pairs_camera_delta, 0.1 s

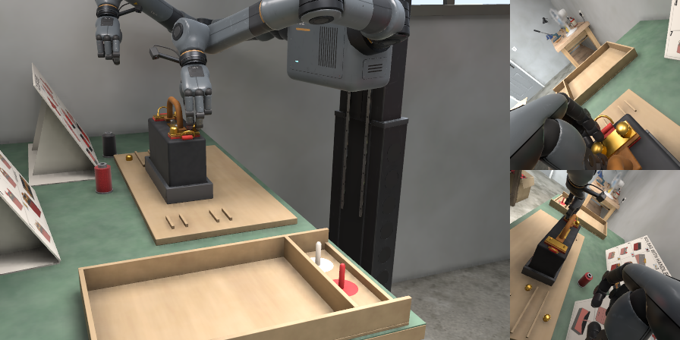R -405 -305 1622, -1 95 32, 12 32 -94, 9, tips 17 29 107, 25 64 109, 6 44 75, -13 40 67. L -149 -112 1330, -1 95 32, -28 -31 91, 15, tips 16 -31 124, 25 -63 125, 6 -63 125, -13 -40 66. Base. Camera 519, 1 -95 -32

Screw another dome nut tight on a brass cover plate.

R: position x=+2 y=-1 z=-1 grip=+1 thumb thumb_x=+0 thumb_y=+0 thumb_z=+1 index index_x=+0 index_y=+0 index_z=+0 middle middle_x=+0 middle_y=+0 middle_z=+0 ring ring_x=+0 ring_y=+0 ring_z=+0 | L: position x=+1 y=+0 z=+1 rotation rx=+0.0 ry=-0.3 rz=+0.0 grip=-5 thumb thumb_x=+1 thumb_y=-5 thumb_z=-2 index index_x=+0 index_y=+2 index_z=-1 middle middle_x=+0 middle_y=+3 middle_z=-1 ring ring_x=+0 ring_y=+0 ring_z=-1 | base forward=+0 left=+0 turn_left=+0.0
